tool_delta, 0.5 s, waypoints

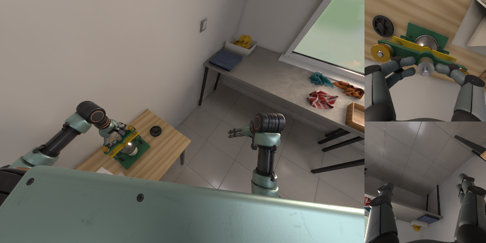R 329 579 278, 15 96 26, -98 12 13, 126, tips 0 -75 146, 12 74 147, -12 74 147. L -343 606 275, 0 100 0, -40 0 -92, 36, tips 0 27 129, 12 -26 130, -12 -26 130. Base. Camera 842, 0 85 53, 100 0 0

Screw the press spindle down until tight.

R500500500t500500500i500500500m500500500 L499500499500500375501i500500500m500500500 B500500500
